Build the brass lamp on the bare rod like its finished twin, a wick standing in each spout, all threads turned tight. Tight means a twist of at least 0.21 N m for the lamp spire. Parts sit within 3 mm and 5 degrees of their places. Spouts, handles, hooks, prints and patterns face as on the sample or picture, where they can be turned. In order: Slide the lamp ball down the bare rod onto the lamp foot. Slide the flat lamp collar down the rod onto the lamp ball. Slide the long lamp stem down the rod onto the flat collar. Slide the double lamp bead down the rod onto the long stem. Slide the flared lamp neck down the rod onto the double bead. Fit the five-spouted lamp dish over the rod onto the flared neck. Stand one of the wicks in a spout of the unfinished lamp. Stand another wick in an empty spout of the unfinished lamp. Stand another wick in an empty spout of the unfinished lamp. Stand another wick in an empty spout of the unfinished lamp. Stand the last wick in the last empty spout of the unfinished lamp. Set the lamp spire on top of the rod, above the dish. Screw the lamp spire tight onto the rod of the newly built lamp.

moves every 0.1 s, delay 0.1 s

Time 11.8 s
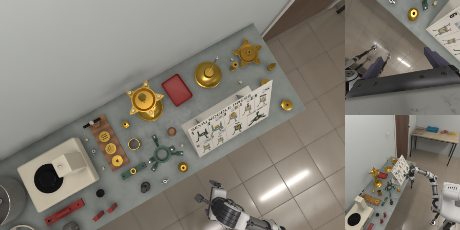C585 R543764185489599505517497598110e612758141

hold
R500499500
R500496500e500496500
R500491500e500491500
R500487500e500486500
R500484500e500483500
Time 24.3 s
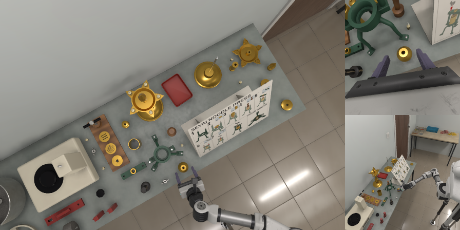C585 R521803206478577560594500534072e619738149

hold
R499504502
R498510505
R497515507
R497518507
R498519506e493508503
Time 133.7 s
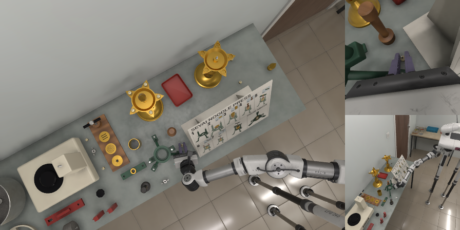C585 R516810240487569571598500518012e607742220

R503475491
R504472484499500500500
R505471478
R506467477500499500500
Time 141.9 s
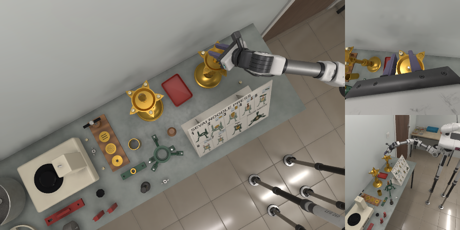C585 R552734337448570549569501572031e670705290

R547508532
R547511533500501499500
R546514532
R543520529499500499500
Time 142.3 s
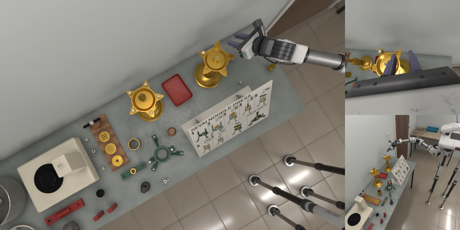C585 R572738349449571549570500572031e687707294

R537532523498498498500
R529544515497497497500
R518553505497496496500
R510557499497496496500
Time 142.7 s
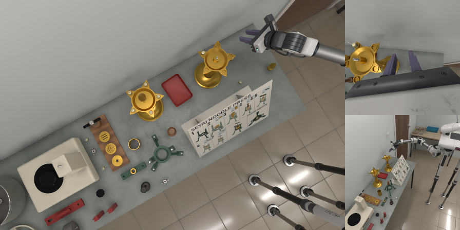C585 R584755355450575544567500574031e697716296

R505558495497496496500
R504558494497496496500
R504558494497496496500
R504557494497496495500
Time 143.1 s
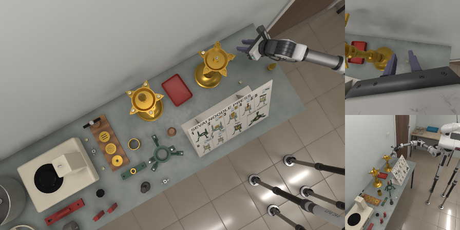C585 R586779353452580537562500578031e697727296

R504554494497496496500
R503548494497496496500
R503536496498497497500
R501524497499498498500
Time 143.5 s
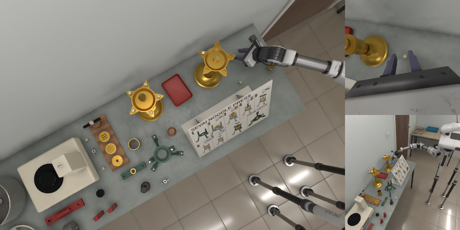C585 R588799351455584531558500582031e695736296

R501514499
R501509500
hold
hold
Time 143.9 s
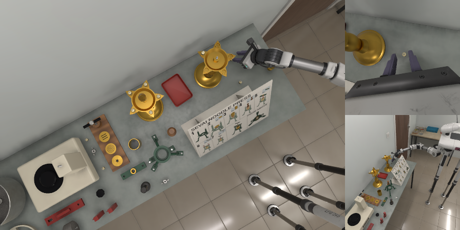C585 R588803351455584531557500582031e695738295

hold
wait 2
R498506500
R495513501
R494520502
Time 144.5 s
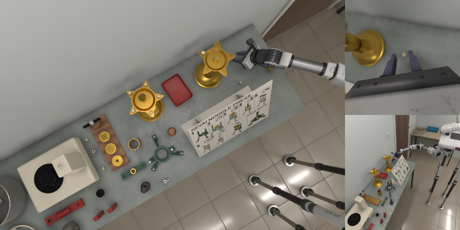C585 R587806351455584531557500582031e693740295

R494521503500500499500
R496520502
R497516502
R498511502
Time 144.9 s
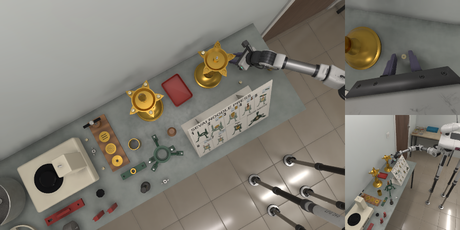C585 R585814352456584531557500582031e689744294

R498507501
hold
R500501500
hold
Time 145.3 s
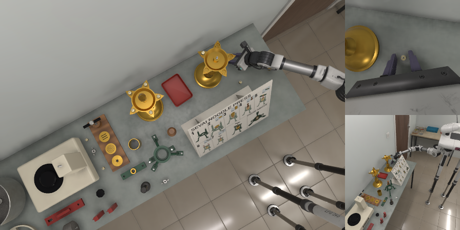C585 R585816352456584531557500582031e688745294

hold
R500500500500500500478
hold
hold
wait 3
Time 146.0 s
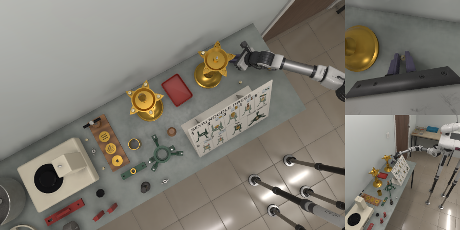C585 R585816352456584531557500582013e688745294

R501496499
R502490499500500500496
R504480498
R505470497
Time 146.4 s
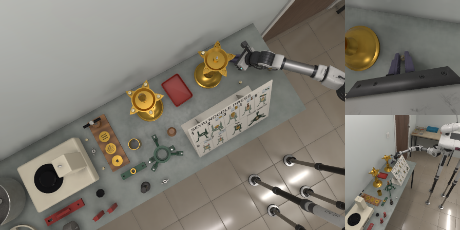C585 R585813352456584531557500582012e690743294

R504461496
R503455496
R501451497500499500500
R499449498
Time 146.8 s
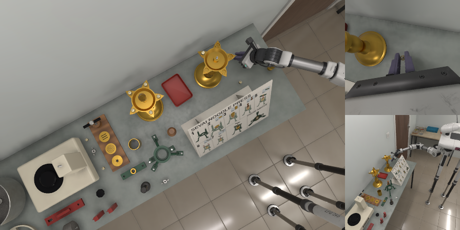C585 R587796350456584531557500582012e694733296

R497448500500500501500
R494448501500501501500
R492448503500503501500
R489449504501504502500
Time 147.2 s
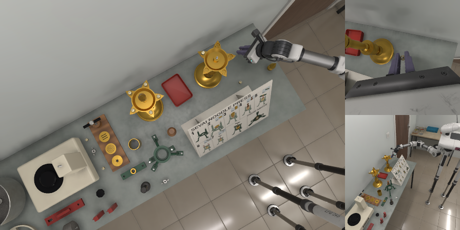C585 R586778350455584531557500582012e695725296

R486450504502505503500
R482451503502506502500
R476456499501506501500
R469463491500506500500
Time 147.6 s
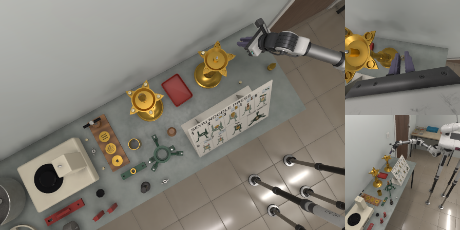C585 R579754352456582537564500577012e686713295

R466474486499505499500
R467484483498503498500
R473492485498502498500
R481497488498501498500
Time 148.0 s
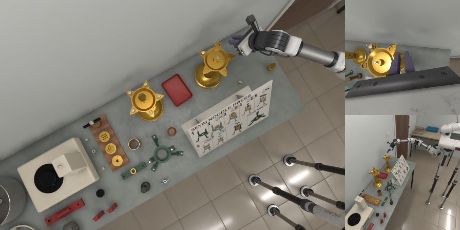C585 R565744346459583538568500573012e671707291

R488498492
R492499495
R496500498500500500500
R498500499
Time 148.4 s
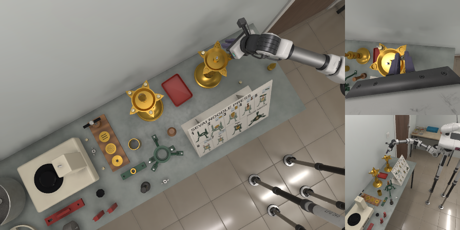C585 R561743344460584537569500572012e667707290

R500500500
hold
hold
hold
R495504504
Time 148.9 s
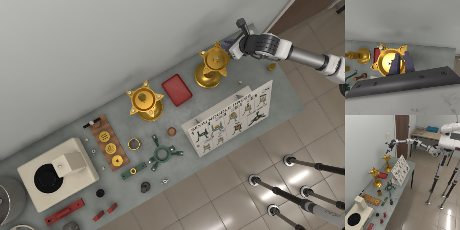C585 R560743343460584537569500572012e667707290

R490508508
R487513511500500499500
R487515512
R492515508
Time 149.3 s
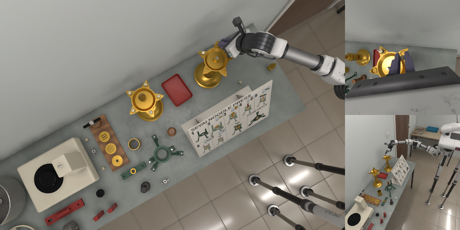C585 R556746347461584537569500573012e659710287

R497513503
R500509501
R500506500
R500503500
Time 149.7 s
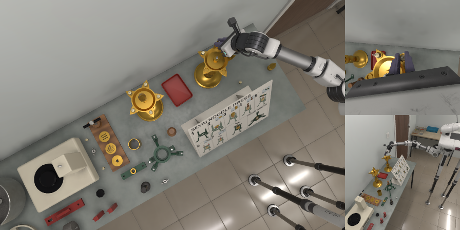C585 R555751348461584537569500573012e658712287

hold
R500501500
hold
hold
